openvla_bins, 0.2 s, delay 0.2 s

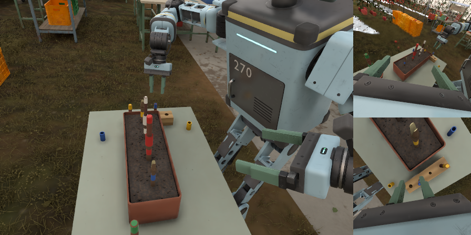R -86 -120 995, -8 94 34, -98 -13 14, 38. L 153 60 427, -75 -13 65, 63 -42 65, 110. Base. Camera 706, 9 -80 -59

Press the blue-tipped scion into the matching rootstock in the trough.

123 133 152 122 107 119 95 128 128 128 128 128 128 255 128 128 128
